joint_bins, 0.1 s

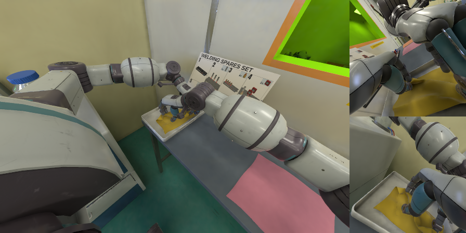R joints 106 1 -86 99 70 -47 4, 494 418 45, -1 21 -98, -7 98 21, 42, tips 21 27 153, 30 89 154, 6 89 154. L joints 84 77 -59 100 135 -67 -81, 617 361 33, 1 -31 -95, -4 95 -31, 5, tips 20 -42 154, 29 -59 148, 6 -76 155. Torso joints 335. Base. Head 48 45. Camera 218 60 487, 47 53 -71, 74 -67 0

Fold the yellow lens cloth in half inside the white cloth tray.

127 128 128 128 127 128 128 88 128 128 128 128 128 128 128 128 128 128 128 128 128 128 128 128 0 128 128 128 128 128 128 128 128 128 128 128 128 128 128 128
